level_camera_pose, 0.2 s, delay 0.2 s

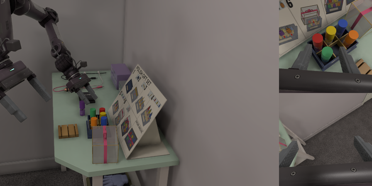R -256 373 693, 66 73 -16, -24 0 -97, 110. L -190 612 1232, 64 70 -32, -45 0 -89, 52. Base. Camera 741, 2 42 91, 100 -6 0
R436593423566573484476500403110 L453653558564570468455500411052 B500500500

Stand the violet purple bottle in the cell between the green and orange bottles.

L438656574568569476468500405052
